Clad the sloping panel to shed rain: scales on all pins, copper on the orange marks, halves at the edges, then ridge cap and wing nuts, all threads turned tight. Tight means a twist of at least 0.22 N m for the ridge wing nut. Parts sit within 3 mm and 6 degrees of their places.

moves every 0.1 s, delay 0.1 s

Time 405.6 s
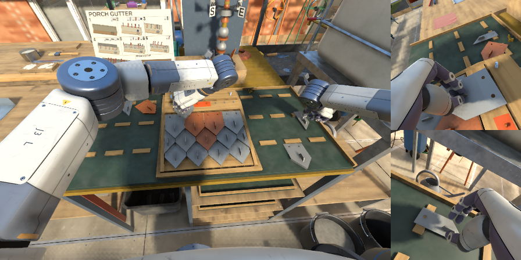C549 R625623376504597526600494508020t515529624i524564626m506564625r490540566l479539560e623547288 L487602368490594531599506514000t515461624i524448626m506447625r490460558l479460553e449545315

L500516502
Lr499499499l500499499
hold
hold
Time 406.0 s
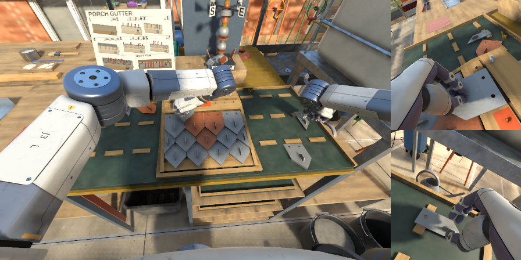C549 R625623375504597526600494508020t515529624i524564626m506564625r490540566l479539560e623547288 L487607369489594531599508509000t515461624i524448626m506447625r490459556l478459551e449549315

R500504500500500499500 L499502500500498499500r500498500
R500507500 L498505500500497498500
R500509500500501499500 L499508501
R500507500 L499507501
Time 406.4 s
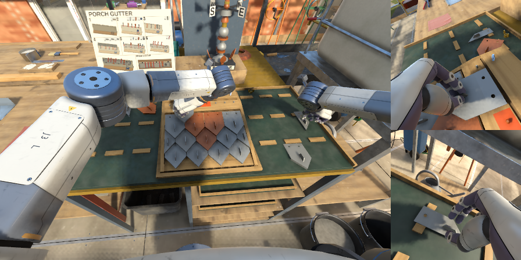C549 R625625375504597525599493508020t515529624i524564626m506564625r490540566l479539560e623547289 L486608369490595531599506512000t515461624i524448626m506447625r490457556l478458551e448550315

R500506500 L500507501501499500500
R501505500 L500507501
L500505501500500500500
R500501500 L500502500
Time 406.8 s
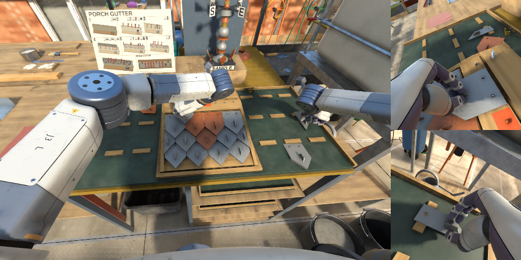C549 R625627376505597526599493507020t515529624i524564626m506564625r490540566l479539560e622548290 L486611369490594532599506513000t515461624i524448626m506447625r490457556l478458551e449552316

hold
hold
R499502501t500505500i500494500m500496500 Lt501492497i498505498m500503498
R499503501499500500500 Lt501500500i500500501m500501500
R499503500i500494499m500496500 Lt500502500i500498500m500498500
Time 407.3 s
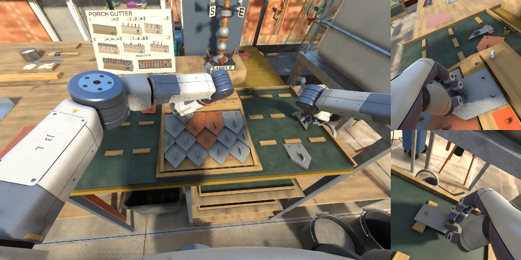C549 R625628376505597526599493507018t515530624i524563626m506563625r490540566l479539560e622549290 L486611369490594531599506513000t515461624i524448626m506447625r490457556l478458551e449552316

Rt500504500i500494499m500496500 L500499500t500504500i500496500m500496500
Rt500504500i500495500m500496500 L500492500t500509500i500488499m500489500r500501502l500501501
Rt500504500i500496500m500496500 L497483501t500509500r500502504l501502505
Rt500504500i499502500m500496500 L483478504t500505500r500501503l500501504
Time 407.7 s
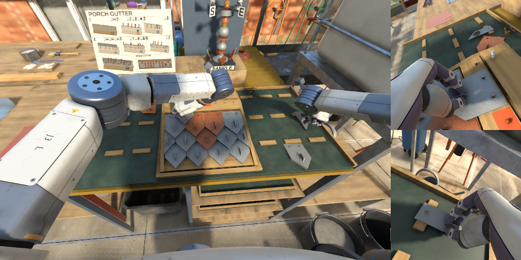C549 R625628376505597525599493507006t515536624i524555625m506558625r490540566l479539560e622549290 L486610369490594531599506513008t515466624i524443626m506442625r490457557l478459551e449552315

Rt500504500m500496500 L466479507499500500500i500498500r500503504l501502504e471479500
Rt500499500m500496501 L452487509498501500500r500502504l500501504e464471498
Rt500501499i500499500m500501500 L446494511498501499500e462472496
Rt500508497i500496499m500498498r500500499l500500499 L444498511497501499500r500500502l500499503
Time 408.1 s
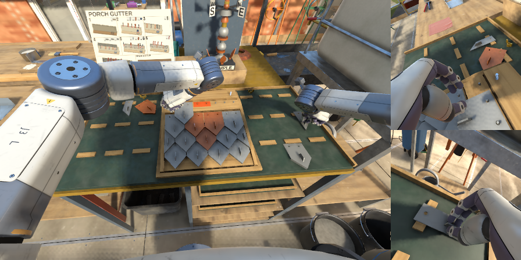C549 R625628376505597525599493507003t515538625i523557625m506554626r490540566l479539560e622549290 L472602372490595530599506512020t515471624i524436625m506436625r490461563l478461557e435540315

Rt501514496i499493498m500495497r500500497l500500497 L444500511r500500502l501500502
Rt502517494i499492497m499492496l501500497 L444503511498500500500
R500499501r500500497 L443505511498500500500r500499501
R500490501t501512495i499494498m499493497r500500497l501501497 L444506511498501500500r500499501
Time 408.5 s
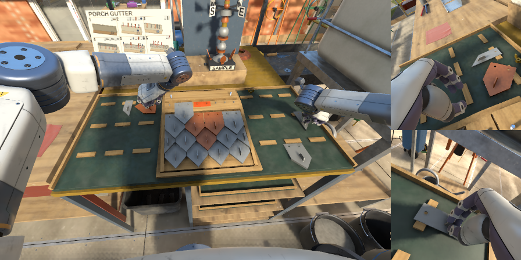C549 R625628376505597525599493507000t515541624i524554625m506554625r490540564l479539557e622549290 L452602376491596528599506511020t515471624i524436625m506436625r490461565l479461559e423538313

R497479500t501510497i499496499m500495498 L445507510498501500500
R483472498501500500500i498495498r500500497l500500498 L445507510498501500500
R465472497r499500497l500500498 L444506510498500500500
R450477497502500500500t501512495m500494497l500500498 L443507511498500499500
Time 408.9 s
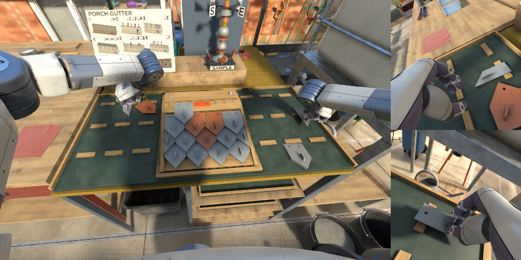C549 R620620375505597525599493507000t515541624i523554625m506554625r491540560l479539554e622546290 L427605381492597524599506509020t515471624i524436625m506436625r490460566l479461560e407540308

R444483497t502514495i499493498m500493497r500501498l500501498 L443507511498501499500
R442487497502500500500t502515494i499492497m499492496r500501498 L444508511498501500500e479510490
R442487497l500501499 L444507510498501500500
R442487496502500500500r500501499l500501499 L445507510498501500500
